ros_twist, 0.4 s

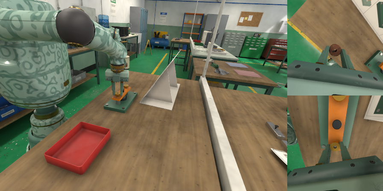R 434 -61 86, 0 -1 -100, 100 -1 0, 28. L 438 336 143, 33 8 -94, 25 -97 0, 35. Base. Camera 523 -742 425, 6 89 -46, 100 -4 6

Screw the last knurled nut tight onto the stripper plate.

right_twist: {linear: {x: 0.001, y: 0.001, z: 0.000}, angular: {x: -0.02, y: -0.02, z: -2.23}}
right_gripper: {position: 0.019}
left_twist: {linear: {x: 0.000, y: 0.000, z: 0.000}, angular: {x: 0.00, y: 0.00, z: 0.00}}
left_gripper: {position: 0.025}
cmd_vel: {linear: {x: 0.000, y: 0.000}, angular: {z: 0.000}}
